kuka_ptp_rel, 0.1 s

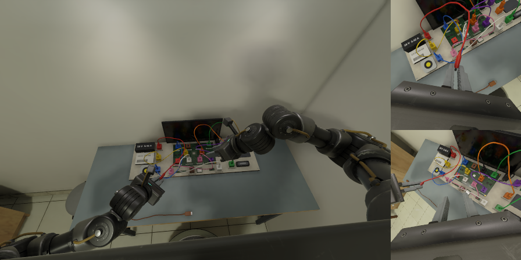R joints 49 39 -61 127 -68 -32 111, 443 -103 271, 29 53 -79, 70 -68 -20, 34. L joints 12 35 -72 130 33 -72 0, 382 124 174, 58 -26 -77, -63 -74 -23, 10. Torso joints 917. Base. Head -5 52. Camera 127 -5 826, 61 -5 -79, -9 -100 0

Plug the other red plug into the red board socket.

R: PTP_REL {A1 1.10, A2 -3.43, A3 0.10, A4 -2.78, A5 0.03, A6 2.48, A7 1.92}
L: PTP_REL {A1 2.98, A2 3.03, A3 -1.75, A4 -0.37, A5 -5.71, A6 6.19, A7 10.03}
L: GRIP(0.0)
